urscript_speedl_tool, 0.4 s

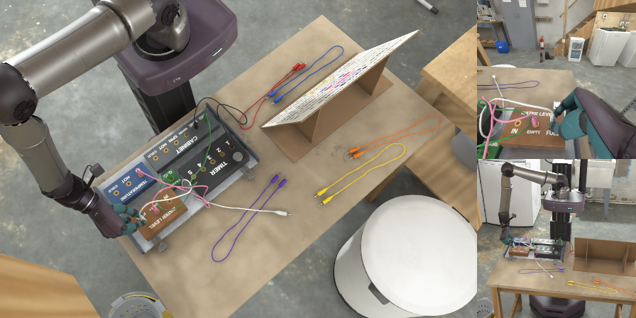R -318 1087 282, 51 83 22, 42 -2 -91, 1, tips 13 35 125, 16 57 126, 7 45 64, -10 42 57, -22 41 52. Base. Camera 1149, -5 92 38, 100 5 0

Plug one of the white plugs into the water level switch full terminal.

speedl(in_tool([-0.002, -0.002, 0.002, 0.00, 0.00, 0.00]), a=5)
rq_move(255)
set_thumb([0.000, 0.000, 0.000])
set_index([0.000, 0.000, 0.000])
set_middle([0.000, 0.000, 0.000])
set_ring([0.000, 0.000, 0.000])
set_little([0.000, 0.000, 0.000])
set_base([0.000, 0.000, 0.000])
